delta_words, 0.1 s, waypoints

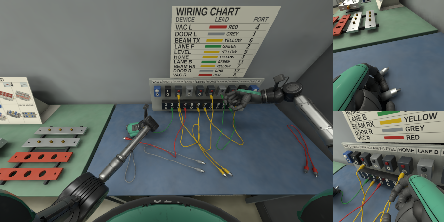R 294 373 396, -72 66 -22, -25 6 97, 12, tips 17 28 106, 17 66 108, 6 44 74, -10 41 66, -21 39 59. L -195 598 423, -7 88 47, 99 0 14, 11, tips 17 -28 106, 17 -65 108, 6 -44 74, -9 -40 66, -21 -39 60. Base. Head 0 45. Camera 595, 0 72 70, 100 0 0

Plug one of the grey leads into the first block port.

R left 1 away 1 tipaway 0 open 1t499499501i500501500m500500500r500500500l500500499 L left 1 down 3 tipaway 0 close 7t500495500i500505500m500500501r500500500l500500501 B500500500 E500499
